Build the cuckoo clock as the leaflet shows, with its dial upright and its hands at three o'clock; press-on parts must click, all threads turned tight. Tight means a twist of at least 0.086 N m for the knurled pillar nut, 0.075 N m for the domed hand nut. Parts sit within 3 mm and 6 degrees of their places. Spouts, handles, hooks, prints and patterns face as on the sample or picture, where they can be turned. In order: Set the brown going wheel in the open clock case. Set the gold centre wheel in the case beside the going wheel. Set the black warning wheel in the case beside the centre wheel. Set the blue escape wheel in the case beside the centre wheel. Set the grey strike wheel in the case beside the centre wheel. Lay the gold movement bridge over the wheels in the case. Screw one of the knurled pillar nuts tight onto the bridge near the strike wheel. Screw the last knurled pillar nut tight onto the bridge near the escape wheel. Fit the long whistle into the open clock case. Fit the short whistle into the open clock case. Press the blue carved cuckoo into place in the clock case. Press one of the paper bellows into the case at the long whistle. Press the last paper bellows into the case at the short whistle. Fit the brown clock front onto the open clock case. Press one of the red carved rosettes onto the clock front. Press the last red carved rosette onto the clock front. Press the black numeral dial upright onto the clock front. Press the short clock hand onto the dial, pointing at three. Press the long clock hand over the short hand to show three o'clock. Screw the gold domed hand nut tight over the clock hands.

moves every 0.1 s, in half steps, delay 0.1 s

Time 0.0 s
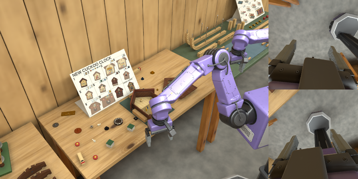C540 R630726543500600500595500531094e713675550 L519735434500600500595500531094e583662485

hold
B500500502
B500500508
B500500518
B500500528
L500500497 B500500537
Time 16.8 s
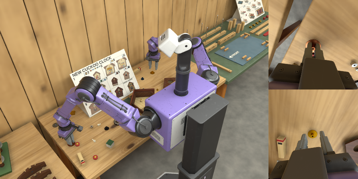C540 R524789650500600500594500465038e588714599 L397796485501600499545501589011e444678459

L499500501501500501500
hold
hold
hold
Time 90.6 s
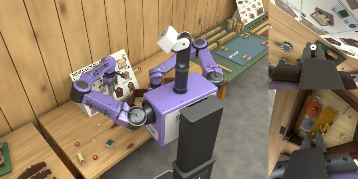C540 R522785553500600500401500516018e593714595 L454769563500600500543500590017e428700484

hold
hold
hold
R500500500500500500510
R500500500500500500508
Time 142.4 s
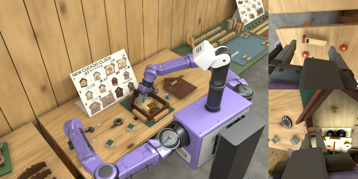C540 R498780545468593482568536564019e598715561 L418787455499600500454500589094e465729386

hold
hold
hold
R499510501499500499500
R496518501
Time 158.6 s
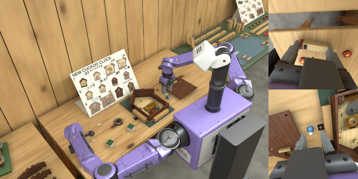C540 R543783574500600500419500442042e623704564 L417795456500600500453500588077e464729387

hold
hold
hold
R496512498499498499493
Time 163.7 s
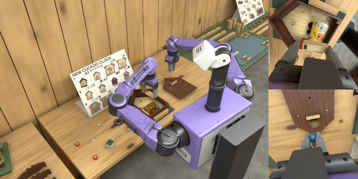C540 R554770615500600499425500434018e620705564 L515762547500600499574500433077e474713475

L553532551e553522549
L529558531e529536531
L512582516e509546513
R499500499 L503598506e501556510
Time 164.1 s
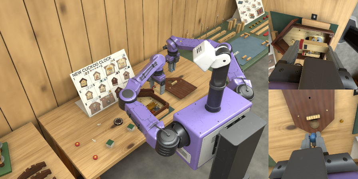C540 R554770615500600499425500434018e620705564 L525765557500600500566500425077e484716484

L499606501e496562504
L500594500500500500500
L499576499
L499548499
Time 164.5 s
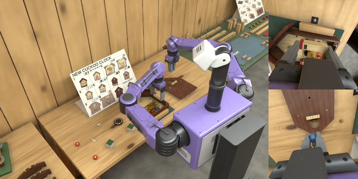C540 R554770615500600499425500434018e620704564 L526780558500600500566500425077e484725485

hold
hold
L500504500
hold
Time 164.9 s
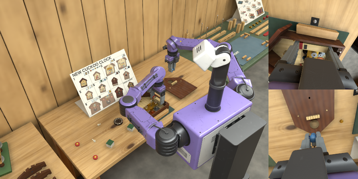C540 R554770615500600499425500434018e620704565 L525786558500600500566501425077e484728485

hold
L501508499
L500516497499500499500
L500524497
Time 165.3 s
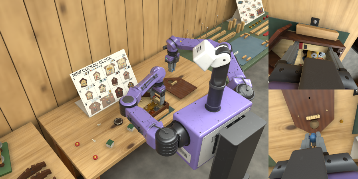C540 R554770615500600499425500434018e620704565 L526787558500600500566500425077e484728485

L500526497
L499520499
L500512500
hold
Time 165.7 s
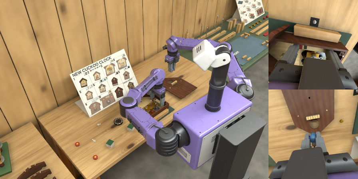C540 R554770615500600499425500434018e620704565 L526791557500600500566500425077e484729485

hold
hold
L500502500
L500504500500500500510
L500504500500500500508
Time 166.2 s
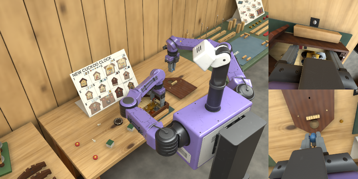C540 R554770615500600499425500434018e620704565 L526791557500600500566500425077e484730485

hold
hold
L500496500
L501478499
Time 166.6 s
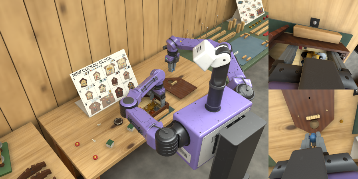C540 R554770615500600499425500434018e620704565 L526792557500600500566500425085e484730485

L500454500e497480500
L500428500e496470498
R497500497 L500408500
R485500487 L500396500
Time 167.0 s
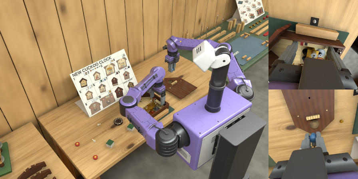C540 R554770615500600499425500434018e620705564 L526785557500600500566500425085e484728485

R469504469 L499396496
R442508447 L492410488500498500500e492450488
R422510428501498501500 L481430477500498500467e481466482
R405510413 L459456456500494500500
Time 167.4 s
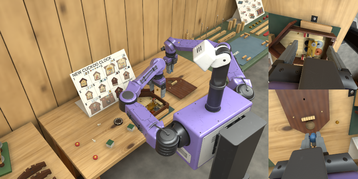C540 R549771610500600499424500434018e619704564 L525770557500600500566500425083e484719484

R396510406 L437478433500492500500
R393512403 L418496412500490500500e415492415
R393514400 L409508399499488499500e410502401
R393514400 L403518391499488499500e413514392
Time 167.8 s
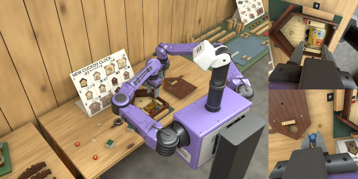C540 R534772596500600500425500434018e611704563 L516766547500600501569500428052e475716477

R393512400 L402522389497486500500e419518384
R392512401501500501500 L401528388499486501500
R393514400 L401532388499486501500
R394518402 L402534389499486501500
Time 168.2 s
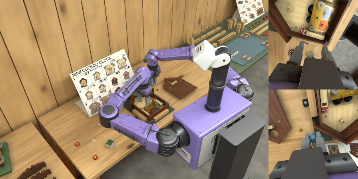C540 R518774582500600500425500434018e599705559 L501769531500600501574500433052e462718460

R400520407 L402536389497488500500e458524367
R415530421 L403536391499488499500e468526363
R434536438 L402538389499488499500e478532362
R458544460 L401538390499486501500e488528361
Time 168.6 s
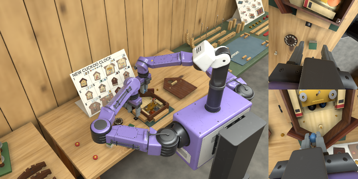C540 R503778568500600500425500434018e585709552 L487774515501600500578500438052e455721440

R478544479 L402538389499486501500
R492534491 L403538391499486501500
L405536392497488500500
R500508500 L409534396497488500500
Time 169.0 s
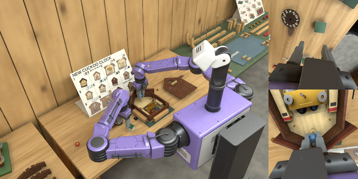C540 R499784565500600500425500434018e580713549 L472780499500600501582500443052e454725419

L413532404
L428526420500494500500
L446520439
L467512462
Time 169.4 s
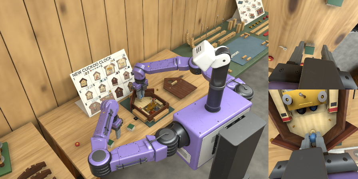C540 R499784564500600500425500434018e580714549 L459785485501600500585499447052e457726402

hold
hold
L499500499499500501500
hold
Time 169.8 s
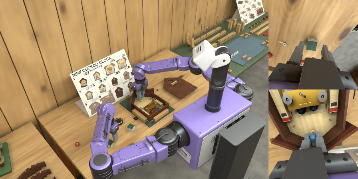C540 R499784565500600500425500434018e580714549 L456786481501600500585500447052e459727397

hold
R500506500 L496512498500498500497
R501512501499500499500 L493522498500496500500
R501518501 L493532498
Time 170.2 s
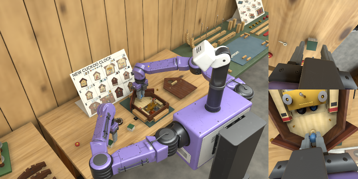C540 R499785565500600500425500434018e580714549 L456786481500600500585500448049e459727397

R501518501 L494534500
R500520500 L497526500
R500520500 L500516500500500500480
R500520500 L500508500
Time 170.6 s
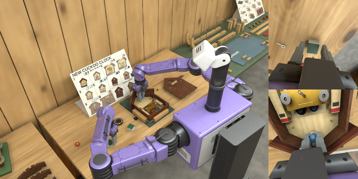C540 R499788565500600500425500434018e580715549 L455791481500600500586500449035e459727398

R500520500
hold
hold
hold
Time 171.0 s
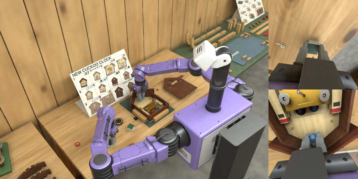C540 R499788565500600500425500434018e579716549 L455791481500600500586500449032e459727398

R500510500 L500482500
R500502500 L500460503
R500500500 L501436507
R500500500500500500510 L507424516499502501500
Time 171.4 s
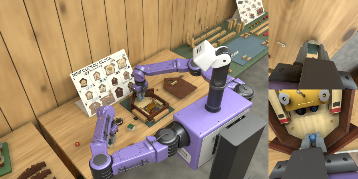C540 R499788565500600500425500434018e579716549 L455789481500600500586500449032e459727397

R500500500500500500507 L520426536499504501500
R500496500 L536434562500508500500e477490563
R500478500 L551446589500512500500e471494592
R501458501 L563456611500516500500e472490616
